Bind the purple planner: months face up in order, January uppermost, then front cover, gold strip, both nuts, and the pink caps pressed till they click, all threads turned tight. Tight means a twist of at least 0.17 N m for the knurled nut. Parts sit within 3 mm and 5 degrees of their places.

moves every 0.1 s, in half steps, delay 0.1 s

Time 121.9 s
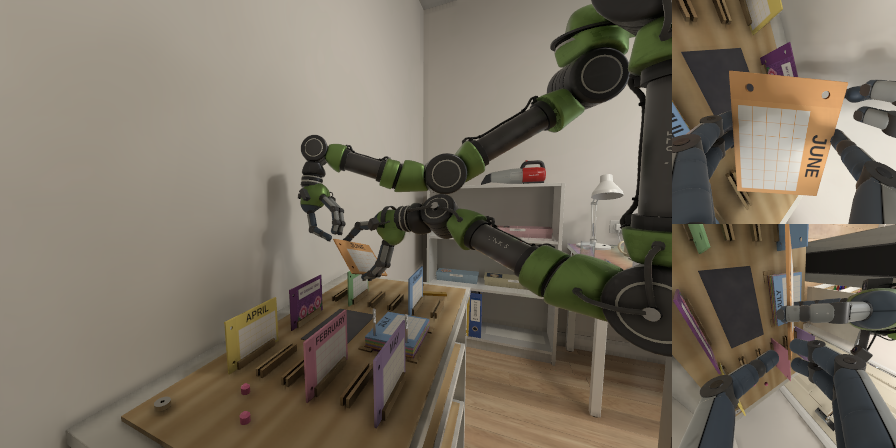C507 R498525445537578450573442464013t500485645i512515647m488515646e572489452 L515540439437570533458434562099t500558646i512442647m488442647e601533338

R546526543505506540500 L536512459487484462500
R549532539505506540500 L537512457486482460500
R549534539505506540500 L536514455488482459500
R549534539505508540500 L536516455488482459500
R550534541505506540500 L535516456488484459500
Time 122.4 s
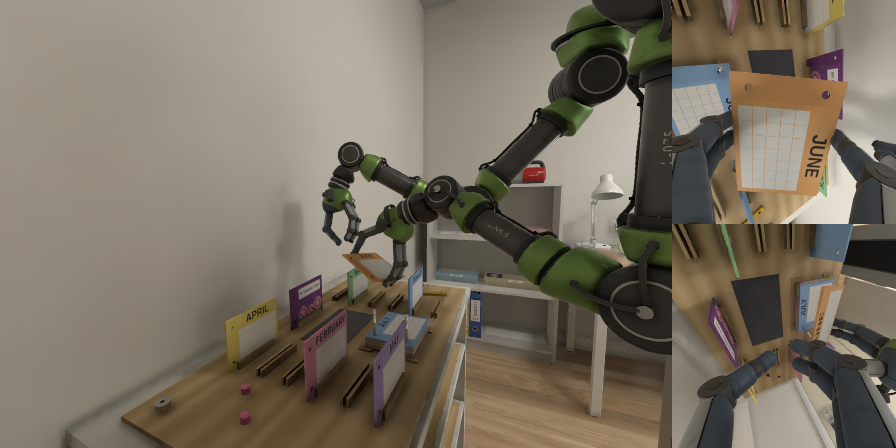C507 R506531454510587452585468458015t500484645i512516647m488516647e590510454 L523543429456588519434455560099t500558646i512442647m488442647e600533339

R551534538503506540500 L535516456486484460500
R548532537504506538500 L535518456486484460500
R544528533504506533500 L533532456486482460500
R535524528504506527500 L529546458487482462500
R524516518502504519500 L523556463489484466500
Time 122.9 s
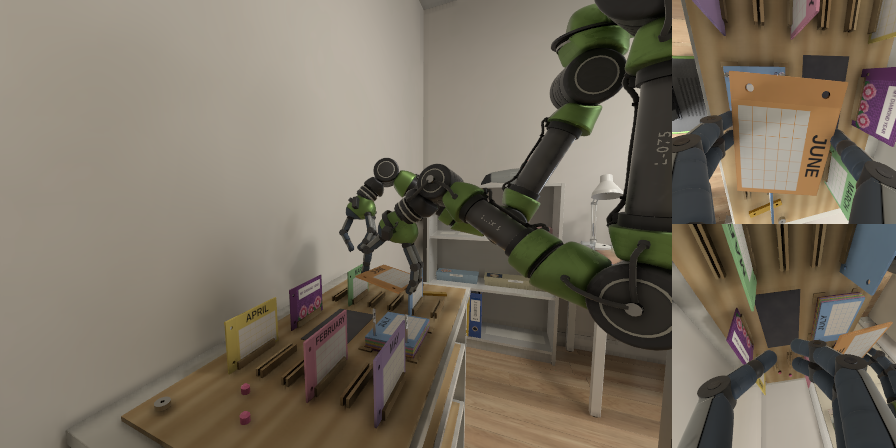C507 R516538462483588456588494453015t500484645i512516647m488516647e612524453 L530549419483598506417482554099t500558646i512442647m488442647e599534342

R513510509501502511500 L517556470491488471500
L511542480493492479500
L506524489
hold
L504502498
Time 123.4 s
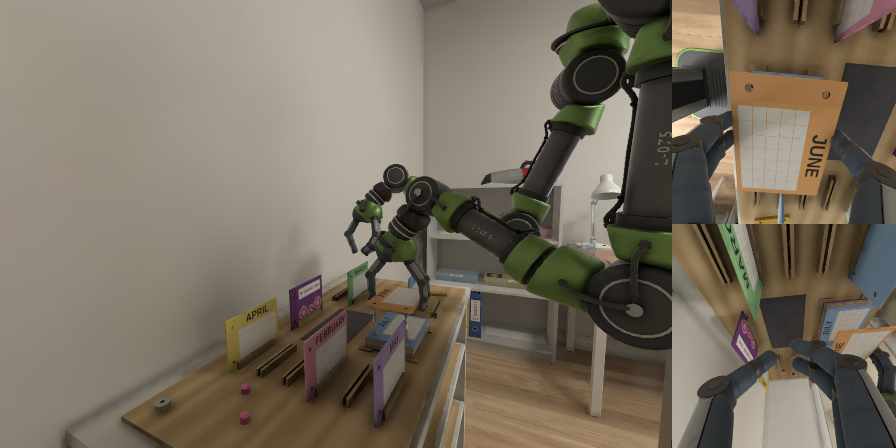C507 R518540464477587456588500452015t500484645i512516647m488516647e619527451 L533558414500600500412500548099t500558646i512442647m488442647e598534342

hold
hold
hold
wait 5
L499502498500498500500
L499506498
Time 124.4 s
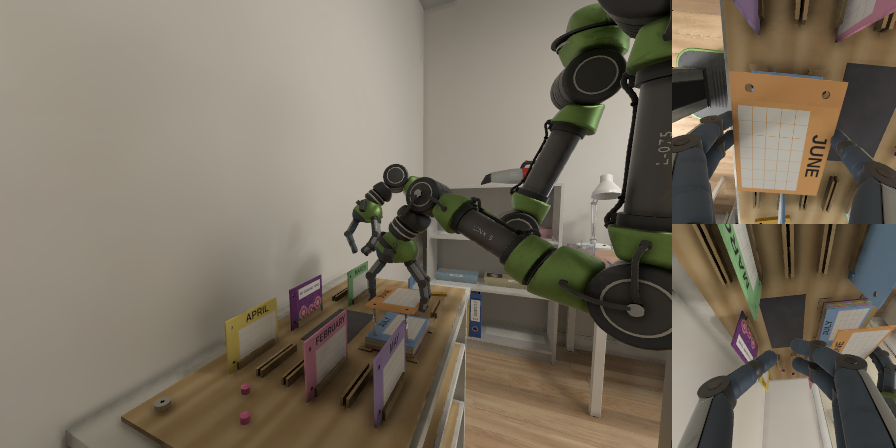C507 R518540464477587456588499452015t500484645i512516647m488516647e619527451 L534559414500600500412500548099t500558646i512442647m488442647e598534342

L499510498
L502510499
L502512499
L502512499
hold
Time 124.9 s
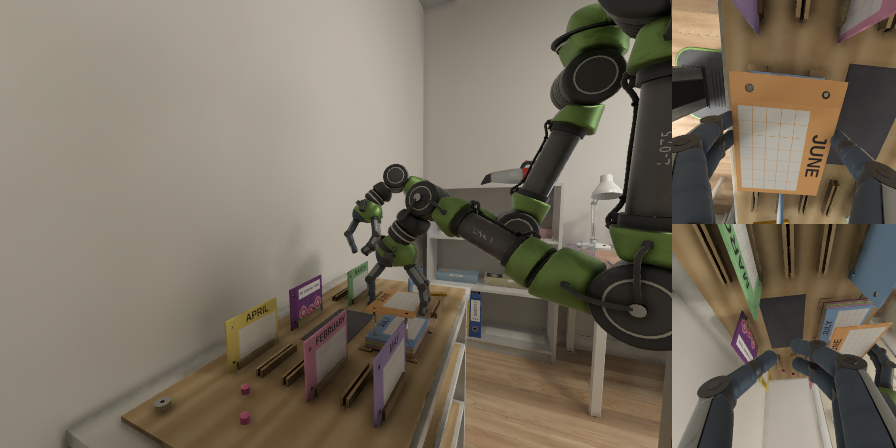C507 R518540464477587456588499452015t500484645i512516647m488516647e619527451 L533561414500600499412500547099t500558646i512442647m488442647e599534342

hold
hold
hold
L502510499
L502524499
L502546499
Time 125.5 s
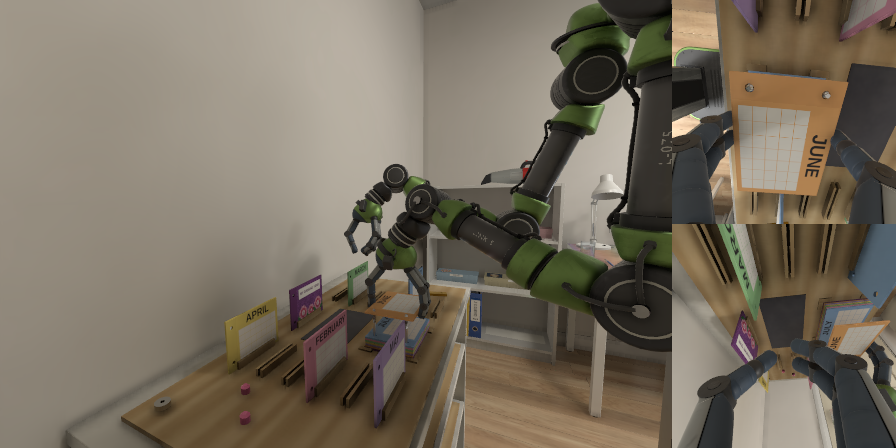C507 R518540464477587456588499452015t500484645i512516647m488516647e619527451 L533563414500600499412500547099t500558646i512442647m488442647e599534341

L502562499
L502560499
L503548497t500486501i500510501m500511501
L502524499t500495501i500503501m500504501
L502510499t500501500i500499500m500499500
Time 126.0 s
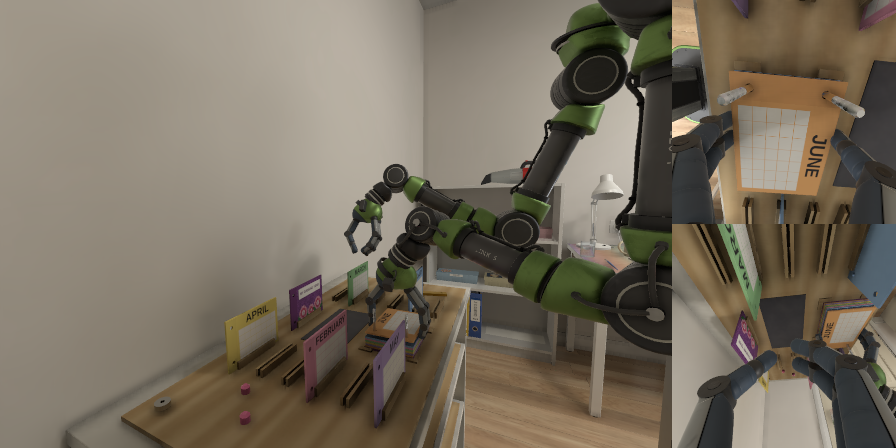C507 R518540464477587456588499452015t500484645i512516647m488516647e619527451 L533574414500600499412500547100t500558646i512442647m488442647e601533339

Lt500502500i500498500m500498500
Lt500503500i500497500m500497500
Lt500504500i500496500m500496500
Lt500507500i500495500m500495500
Lt500505500
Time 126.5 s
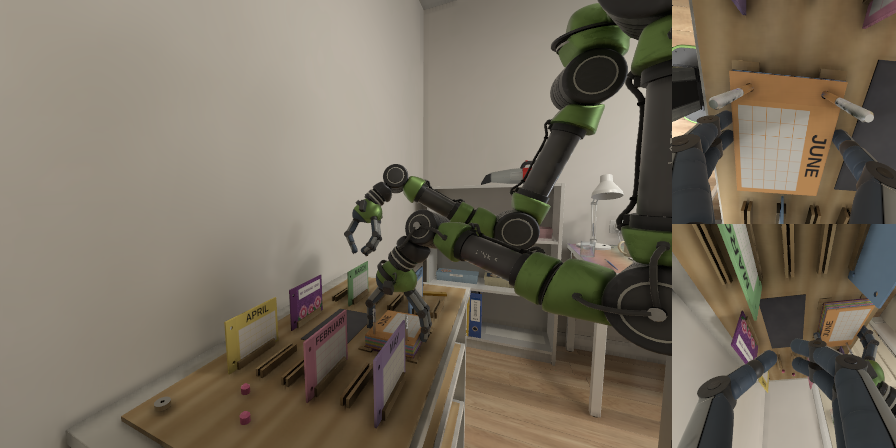C507 R518540464477587456588499452015t500484645i512516647m488516647e619527451 L533575414500600499412500547109t500563646i512437647m488437647e601533339

hold
Lt500501500
L502496499
L502484499
L500466500
L497436499501496502500
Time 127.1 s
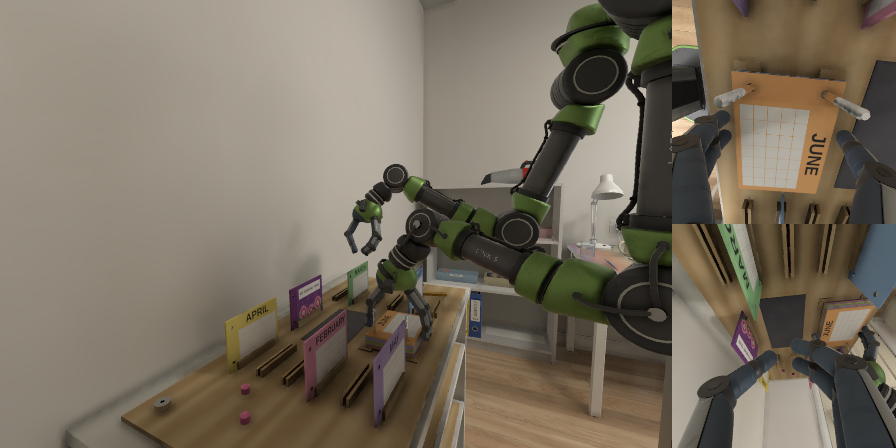C507 R518540464477587456588499452015t500484645i512516647m488516647e619527451 L533573414500600499412500547117t500568646i512434647m488434647e601533339

R503500497 L492408497502492505500
R503500483 L484386494502484514500
R506500464 L475378489503478521500
R511502429 L462384474505472526500
R518504399 L452396454505470526500
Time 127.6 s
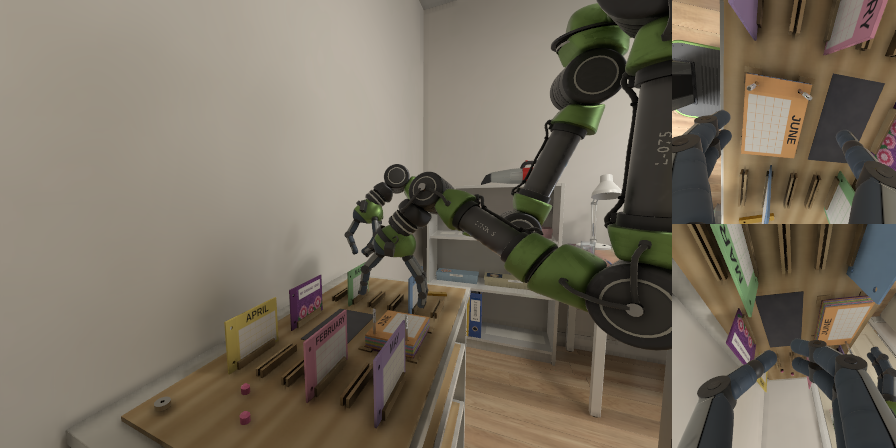C507 R518540461477587456588499452015t500484645i512516647m488516647e620527450 L530552413491600501408491538117t500568646i512434647m488434647e598534342

R521506374 L444420427505472526500
R521504363 L438440407503474525500
R522506360 L435458396502476523500
R522506360 L435464391503476521500
R522508360 L435466391503476521500
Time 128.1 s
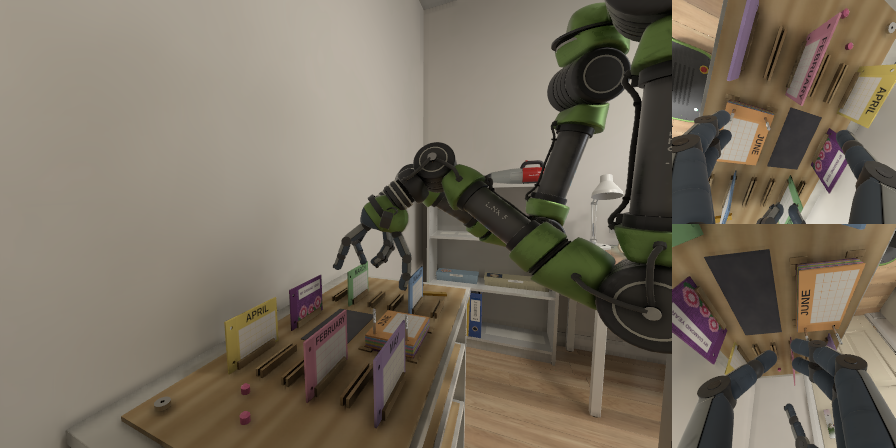C507 R522541434477587457588500452015t500484645i512516647m488516647e627530442 L516537396473596501405473519117t500568646i512434647m488434647e599534341

R522506360 L435468391503476521500
R524506359 L435468391501478522500
R524508361 L435468391501478522500
R523516362 L436468393503478521500
R521526367498498501500 L436468395503478521500
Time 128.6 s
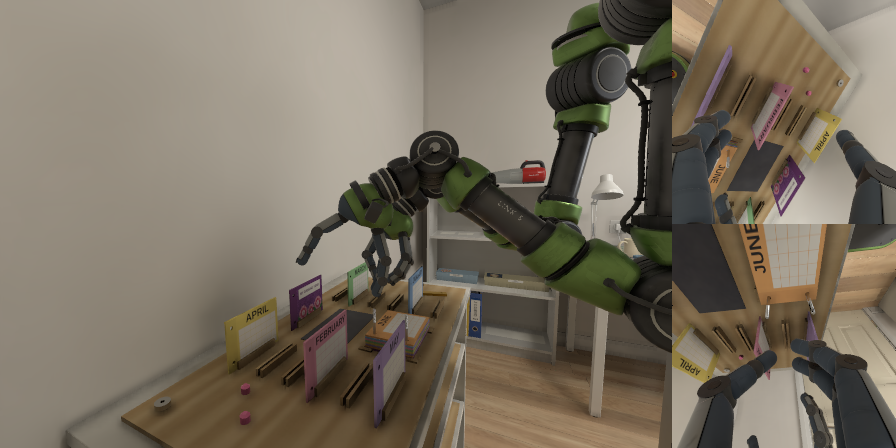C507 R526543404477587457588500452015t500484645i512516647m488516647e631531435 L501530373459591498409459502117t500568646i512434647m488434647e604533339

R519534383 L443472405503480521500
R517538407 L453476421501482517500
R512530440 L470484448501488511500
R507516466 L485490472499494507500
R505506487
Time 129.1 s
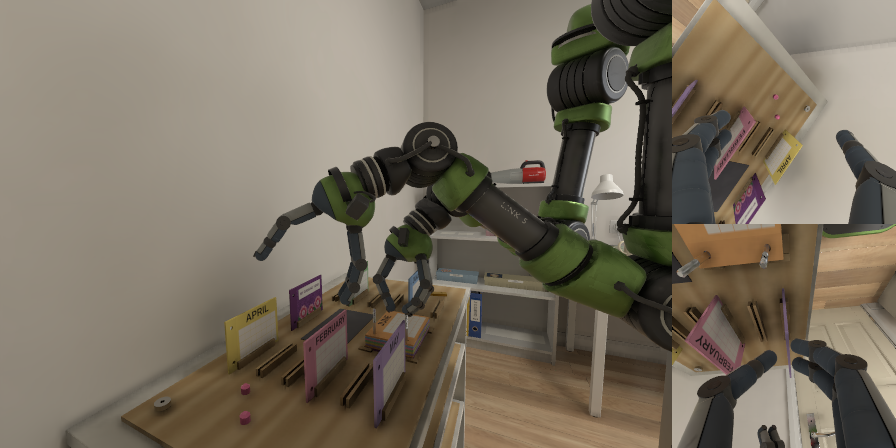C507 R529550382477587456588500453015t500484645i512516647m488516647e632531431 L490525355450586494414449490117t500568646i512434647m488434647e603533340

L501496497499498503500
hold
L503498501
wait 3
R503498503
hold
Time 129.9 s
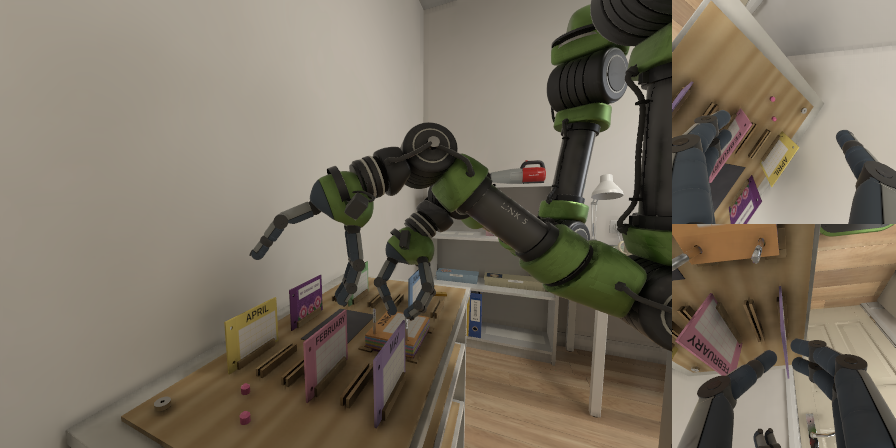C507 R529551381477587456588500453015t500484645i512516647m488516647e632531430 L490525354449586493415448489117t500568646i512434647m488434647e603533340

hold
hold
R500508500
R498520496
R496538491
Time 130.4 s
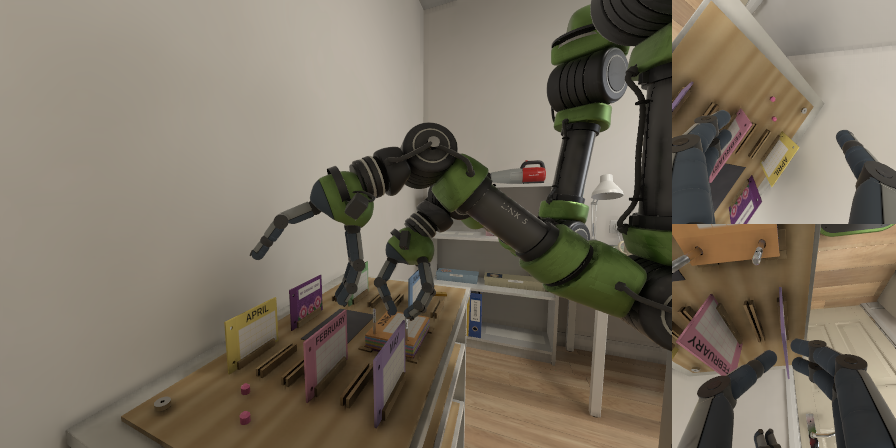C507 R529551381477587456588500453015t500484645i512516647m488516647e632531431 L490525354449586493415448489117t500568646i512434647m488434647e603533340

R496552486t500503501i500496500m500495500
R497550488t500504501i500495500m500494500
R498538492t500504500i500495500m500494500
R500520496t500506500i500495500m500494500
Rt500506500i500495500m500494500
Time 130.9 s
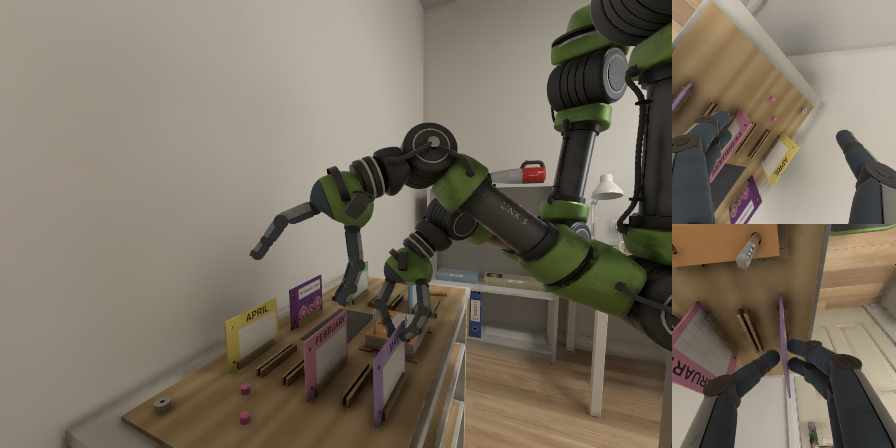C507 R528561379477587456588500453006t500487646i512511647m488510647e633531431 L490525354449586493415448489117t500568646i512434647m488434647e603533340

Rt500505500i500495500m500494500
Rt500502499i500497500m500498499
Rt500507496i500495497m500493496
R502498499t500514493i500491495m500489494
R500486500t500518491i500488494m500486493
R502466504
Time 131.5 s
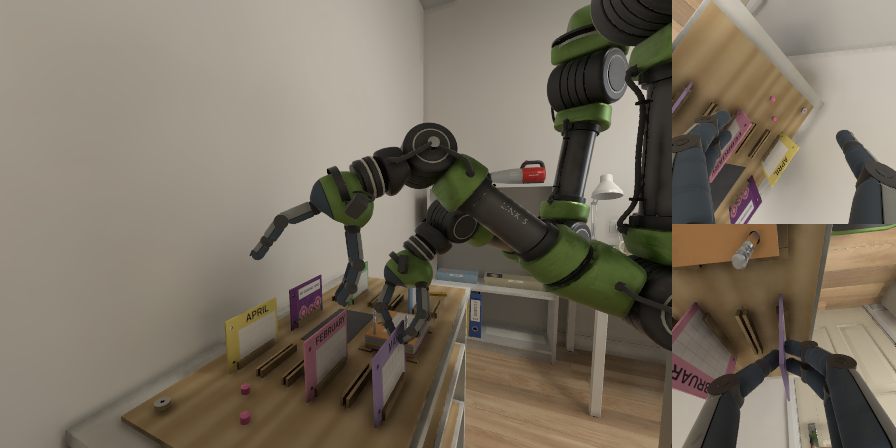C507 R528561379477587456588500453000t500491645i512508646m488507647e633532431 L490525354449586493415448489117t500568646i512434647m488434647e603533340

R508436514497502499500
R517412527494502496500
R527398549489500490500
R532398569486500484500
R527408589481500478500
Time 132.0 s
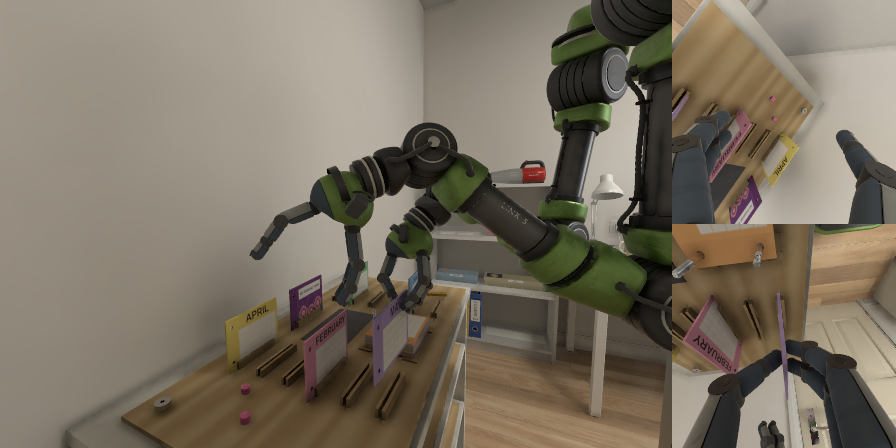C507 R531546384479586453588495452000t500492645i512508646m488507647e632531431 L490525354449586493415448489117t500568646i512434647m488434647e603533340

R517424604478500475500 L503498503
R497452618473500470500 L509498516501504502500
R479478626471500469500 L519500531500510504500
R465500630470500468500 L534500564497520508500
R460510633470500468500 L546500591496528511500
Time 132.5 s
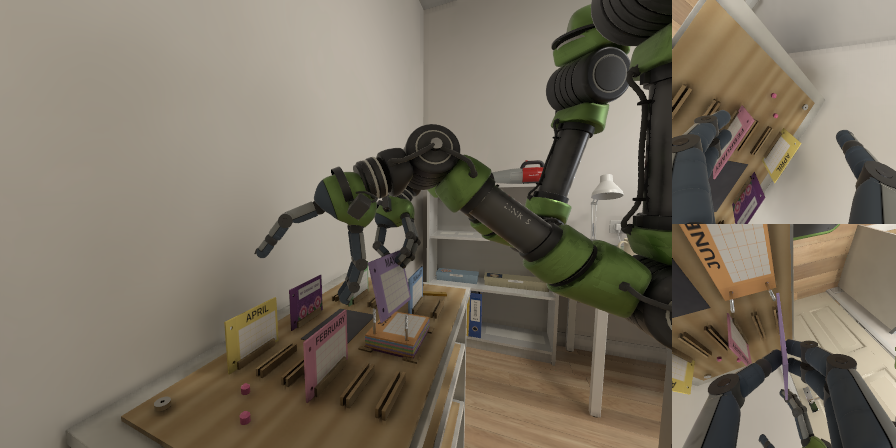C507 R531534407496578437584469455000t500492645i512508646m488507647e624530437 L491525357447585495416447492117t500568646i512434647m488434647e604533340

R457514632470500468500 L558500612497534512500
R456516630470500468500 L562502621498538514500
R456516630471500469500 L564504625499538516500
R456516626471500469500 L562504626497540517500
R462514614474502472500 L562502626497540517500
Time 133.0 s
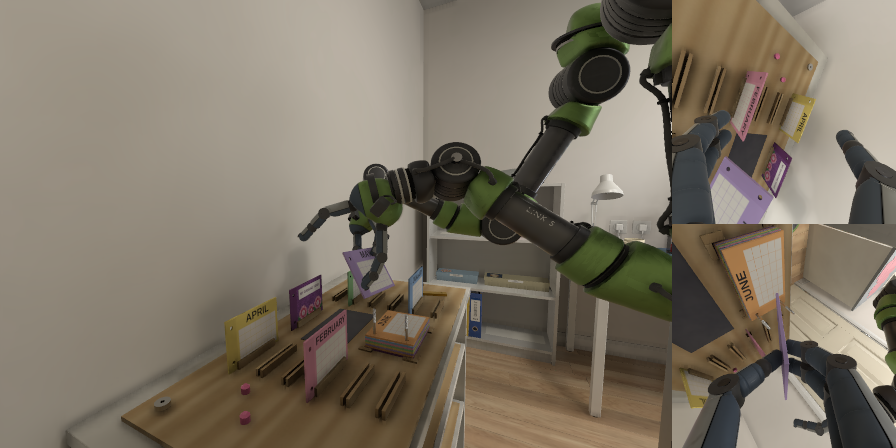C507 R522537435513560421573440467000t500492645i512508646m488507647e608522450 L503526382439579507422439514117t500568646i512434647m488434647e613532332

R470512593478502477500 L562502626498540514500
R481508564486502484500 L564504625498540514500
R490504535 L562506626498538514500
L550520624498538514500
R501500502500500500500 L536536622498536514500
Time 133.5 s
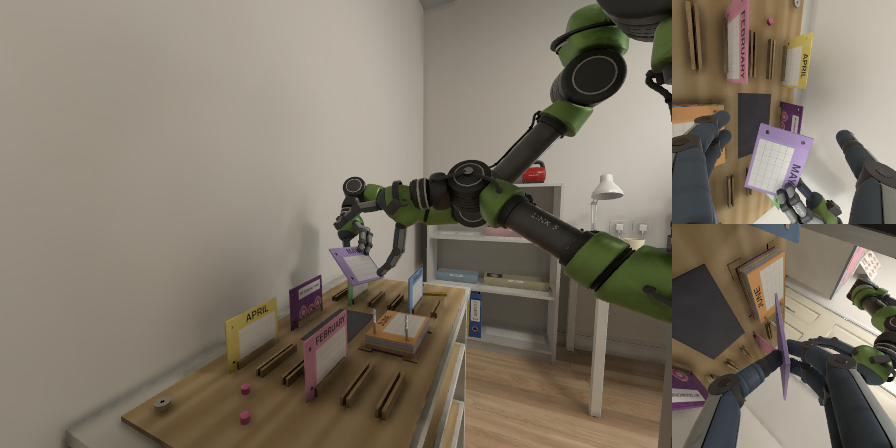C507 R517539451520547414563427475000t500492645i512508646m488507647e596512462 L516527410434572523437431537117t500568646i512434647m488434647e611531326

L516552607499532512500
L502554587500526509500
R502498499 L496542554501518506500
L497524528
Rt500515492i500487494m500486493 L500510509
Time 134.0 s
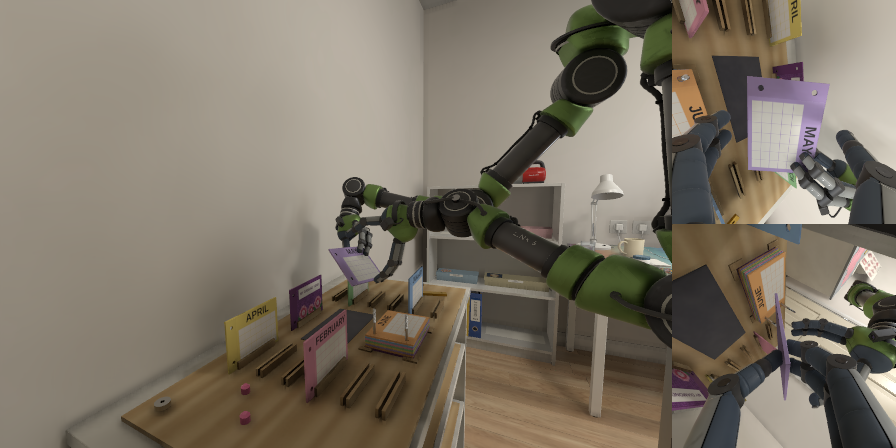C507 R516539451520547414563427475000t500492645i512508646m488507647e596512462 L518536429435567535451428549117t500568646i512434647m488434647e606532329

hold
hold
L502498499
hold
hold
hold
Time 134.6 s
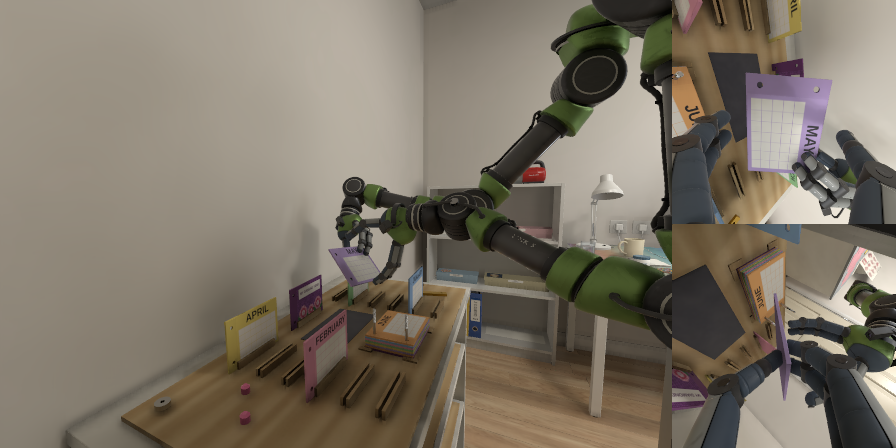C507 R517539451520547414563427475000t500492645i512508646m488507647e596512462 L518537430435567535452427549117t500568646i512434647m488434647e606532329

R502498499
hold
R501498497
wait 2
L496504502500502500500
L490510507502502499500
L479518512503502497500
L474524516505502496500
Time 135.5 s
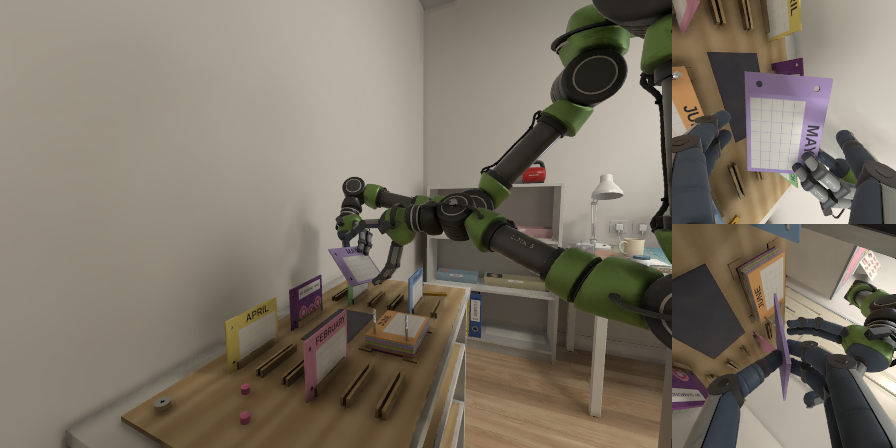C507 R516539451520547414563427475000t500492645i512508646m488507647e596512462 L517538430435567536452427549117t500568646i512434647m488434647e606533330

L474524516
L482520513
L490512507
hold
hold
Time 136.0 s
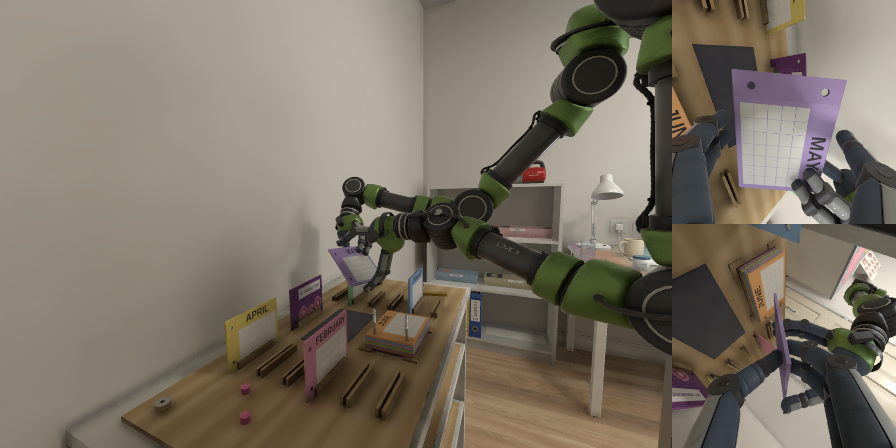C507 R516539451520547414563427475000t500492645i512508646m488507647e596512462 L512542434437568538451427548117t500568646i512434647m488434647e604533333

Rt500514493m500485493 Lt500496500i500503500m500503500
Lt500489500i500510500m500511500
Lt500489500i500510500
Lt500493500i500505500m500505500
Lt500497501i500500501m500501501
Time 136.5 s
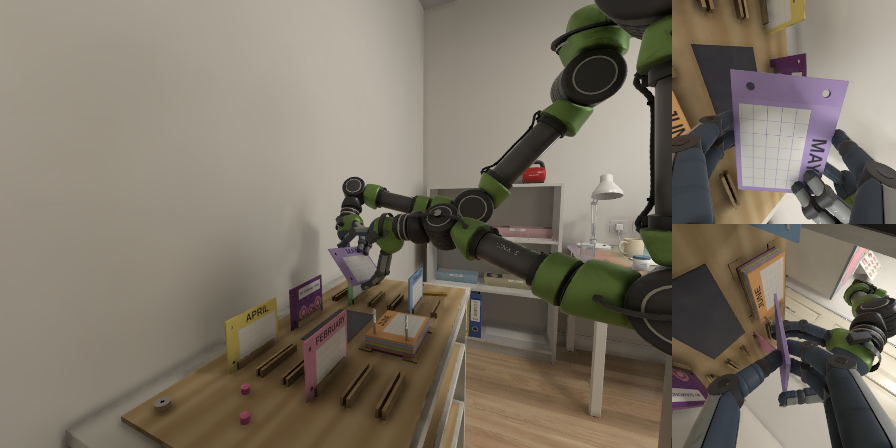C507 R516539451520547414563427475000t500492645i512508646m488507647e596512462 L512543434437568538451427548102t500560646i512441647m488441647e604533334

Lt500490502i500506502m500507502
Lt500483502i500513502m500513502
hold
Rt500511495i500490495m500489495 Lt500483501i500515501m500515501
R501498502t500504499i500496499m500496499
R500496504t500499500i500501500m500501500 Lt500483501
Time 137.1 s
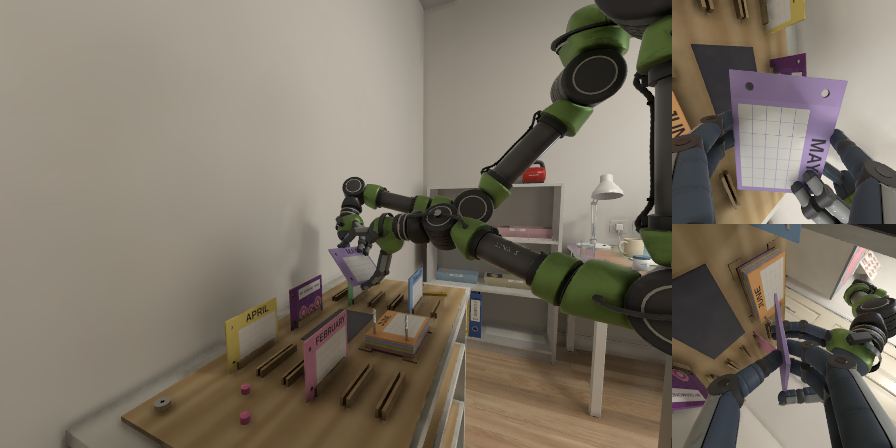C507 R516539451520547414563427475000t500492645i512508646m488507647e596512462 L512543434437568538451427548099t500558646i512442648m488441647e604533334

R500490513504500505500t500498500i500502500m500502500 Li500514501
R497484521509500509500t500497499i500503499m500503499 L504498498
R485476529516500517500t500496499i500504499m500504499 L506500495498500496500
R470474525522500523500t500494500i500505500m500507500 L513502490495498489500
R445486495526500528500t500496501m500505500 L522504481491494480500
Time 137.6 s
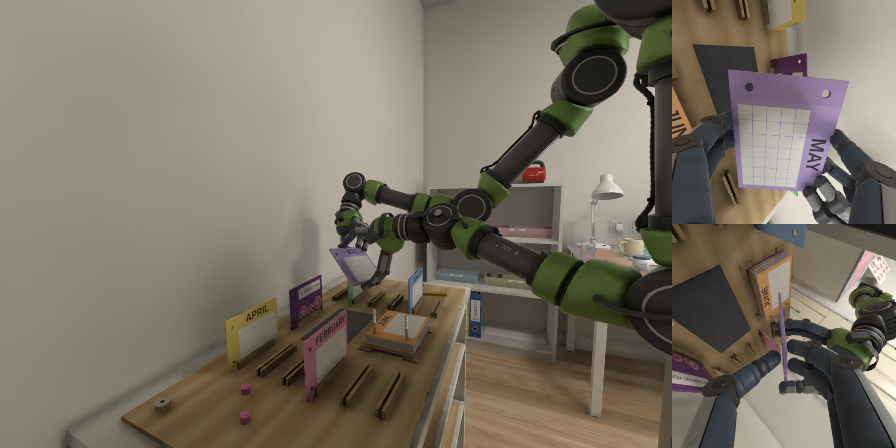C507 R514537455517553417568433471007t500487644i512512646m488511646e595512463 L512543433438569537450428548099t500558646i512442648m488442647e604533334

R424500454529498529500i500503500 L531508472487492471500
R408512423529498531500i500501500 L540510466483490464500
R403516413530500532500t500499500 L542512463481490458500
R402518411530500532500 L544512462481490458500
R405518412530500532500 L545514464480490456500
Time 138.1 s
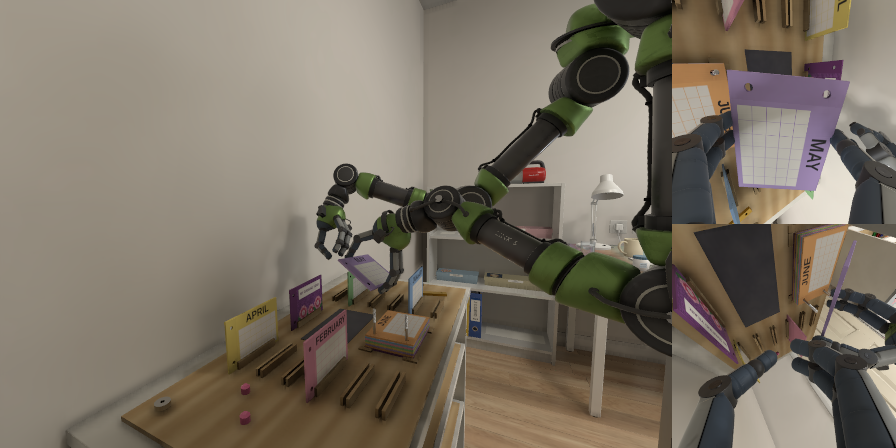C507 R496538445504572430580456460014t500484645i512515646m488515647e591510456 L520545427454585525432448551099t500558646i512442648m488442647e603533334

R405518412530500532500 L545514464478490457500
R405518412528502533500 L543516465478490457500
R405524414528502531500 L541524464479490459500
R409532416527500530500 L537536465481490458500
R423538428522500525500 L531546471483490462500
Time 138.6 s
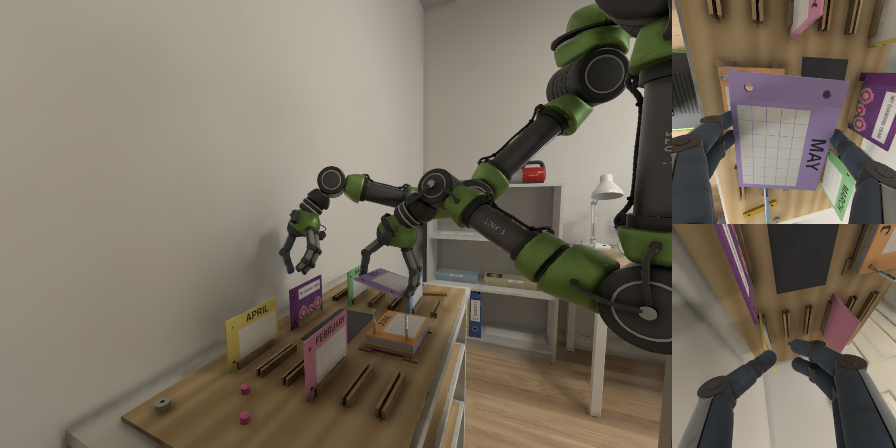C507 R475543426486584447587485453015t500483645i512515646m488515647e584506444 L529550419482598509416480551099t500558646i512442648m488442647e600533339

R438542442518500520500 L524548476485492467500
R461534463 L515536484490494478500
R480520481 L510520493
R495508494502502504500 L505508498
hold
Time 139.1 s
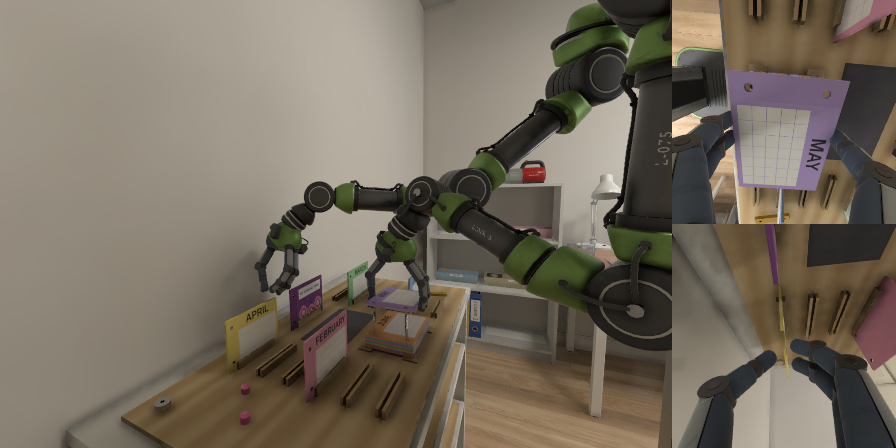C507 R464550417477587456588499453015t500483645i512515646m488515647e579500436 L533558414500600500412500548099t500558646i512442648m488442647e598534342

hold
hold
L501504502502500499500
L501508502504500498500
L503512501
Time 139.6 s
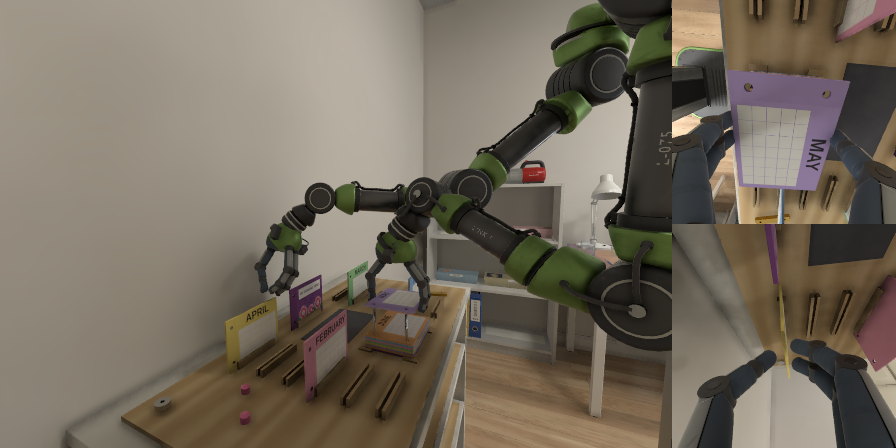C507 R463551417476587456588500452015t500483645i512515646m488515647e579500436 L533559414501600501412500548099t500558646i512442648m488442647e598534342

L503510501
L503512501
L503512501
hold
hold
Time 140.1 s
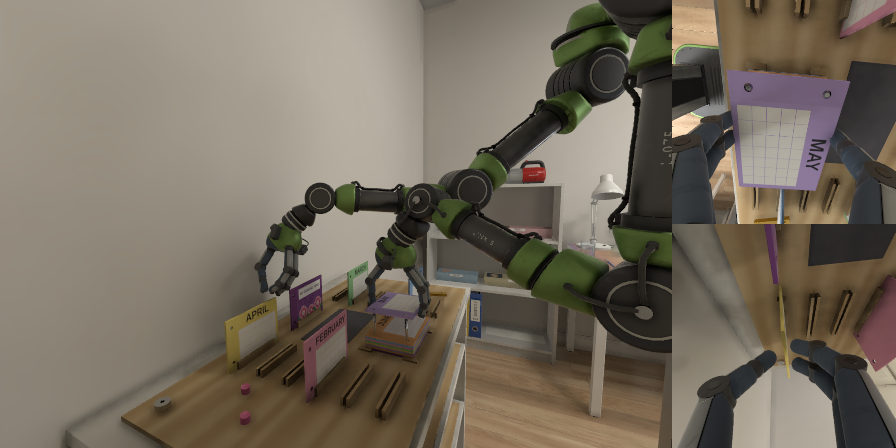C507 R463551417476587456588500452015t500483645i512515646m488515647e579500436 L533562414501600502412500548099t500558646i512442648m488442647e599534341

hold
hold
R501506497 L503508501
R500518496 L503520501
R498538490 L503540501
R495552489t500504500i500496500m500496500 L502552499
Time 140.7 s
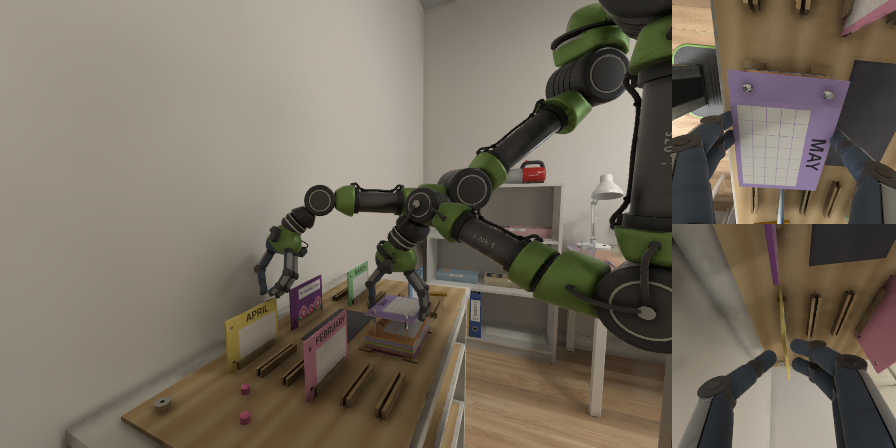C507 R463552416476587456588500452015t500483645i512515646m488515647e578500436 L533564415501600502412500548099t500558646i512442648m488442647e600534340

R497550488m500495500 L504552498
R498538492t500505500i500496500m500495500 L502538499t500487501i500510501m500511501
Rt500505500i500495500m500495500 L503520501t500496500i500503500m500504500
R502508499t500505500m500495500 Lt500501500i500499500m500499500
Rt500505500i500495500m500495500 Lt500502500i500498500m500498500
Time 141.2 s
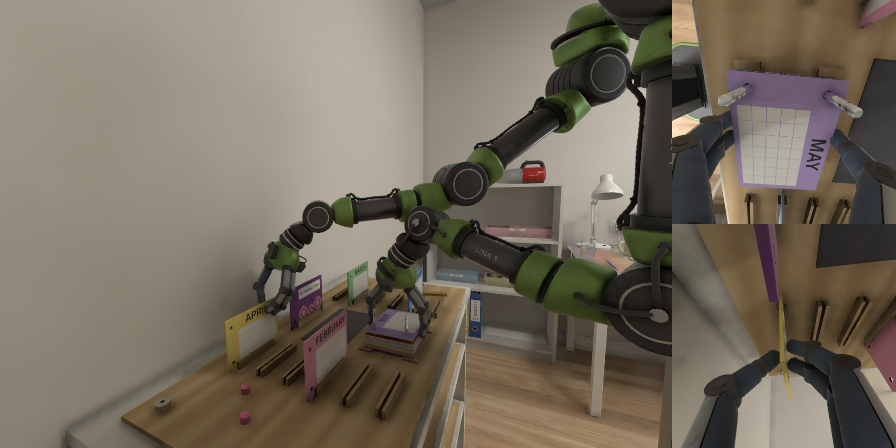C507 R462561414476587456588500452004t500489645i512510647m488510647e576496435 L533573414501600502412500548101t500559646i512441647m488441647e601533338

Rt500499500i500495500m500499500 Lt500503501i500497501m500497501
Rt500503498i500498499m500497498 Lt500504501i500496501m500496501
Rt500510495i500494497m500492496 Lt500506500i500496500m500496500
Rt500517492i500490495m500488495 Li500497499m500497499
Rt500517491i500488494m500487494 L502496499t500503499i500498499m500498499
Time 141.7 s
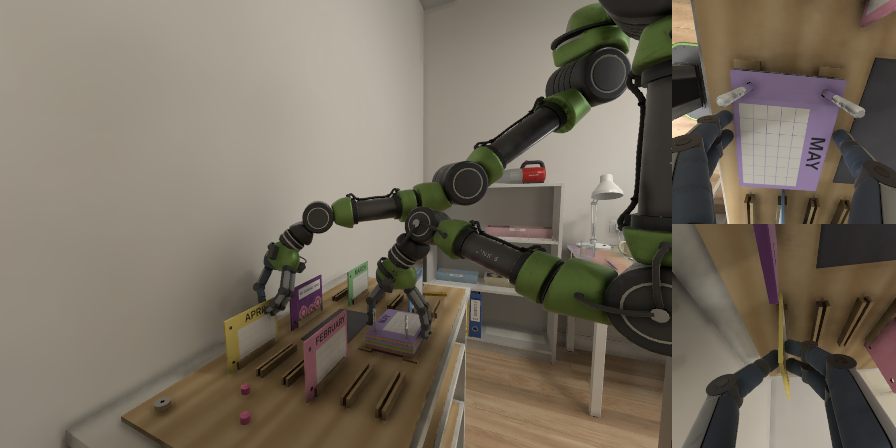C507 R462561414476587456588500452000t500491645i512508646m488507646e576496435 L533573414501600502412500548112t500565646i512436648m488436648e601533338

Rt500516492 L502484499i500498499
L503468501501500502500
Rt500515493 L502442505503500507500
R504494500 L505426511505502515500m500499500
R503482501 L506426517510506526500
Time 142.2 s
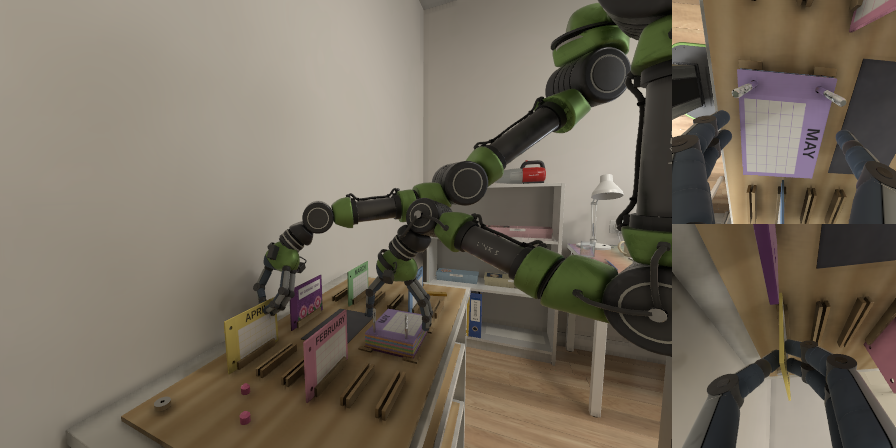C507 R462561414477587456588500452000t500492644i512508646m488507646e576496435 L533567415499600503412497548116t500567646i512434647m488434647e601533339

R505464502 L506440523511508534500
R514436516493500494500 L505450526514510540500
R526414532487500486500 L504454527517510541500
R540402554478500477500 L493454527517510541500
R553402568471498471500 L482454528517510541500
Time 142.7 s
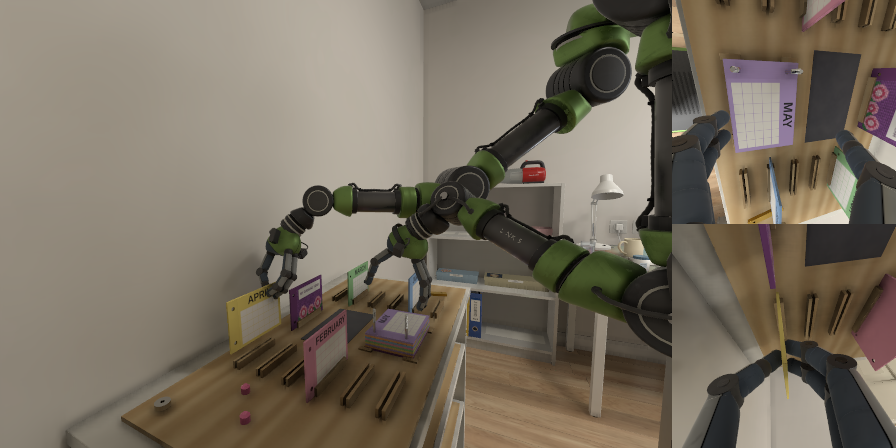C507 R464550417480586452588494452000t500492645i512508646m488507646e577498437 L533554420473595513420470552117t500567646i512434647m488433647e603533333

R566412577467500467500 L469452529515510542500
R576426580466500465500 L461450529517510543500
R590450576466500465500 L453450528517510543500
R603472572466498465500 L453452526517510541500
R617496568467498467500 L458458524513510538500
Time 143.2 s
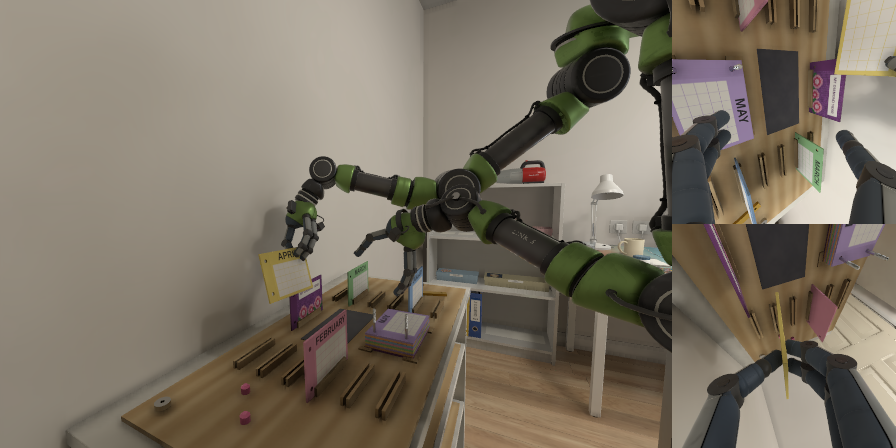C507 R480534433499575434582463457000t500492644i512508646m488507646e579499448 L524543427447581527437442551117t500567646i512434647m488433647e605533330

R622510565469498466500 L465464520511508533500
R625522562469500466500 L477476513508506523500
R623524558470500468500 L487486506506502513500
R612524552471500471500 L496492502
R595518544476498476500 L500496500
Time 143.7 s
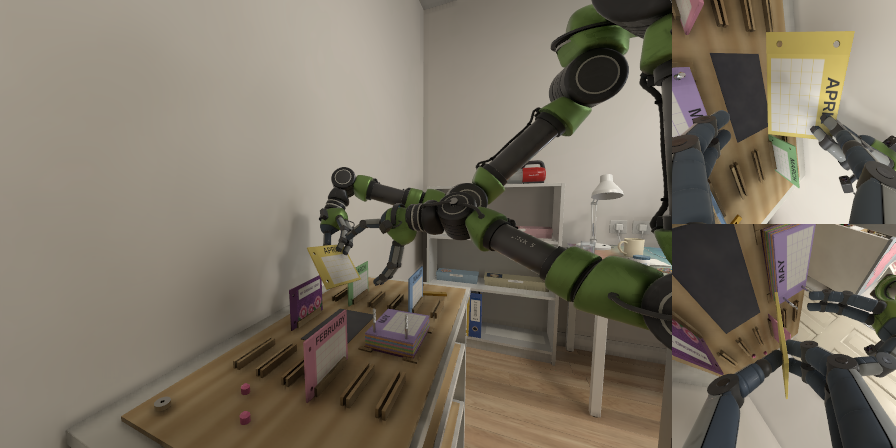C507 R505537446515556419570436468000t500492644i512508646m488507646e589508458 L518537430435568535452428550117t500567646i512434647m488433647e606532330

R564512530484498483500
R536506516
R516502506496500495500
hold
R504500498499500498500
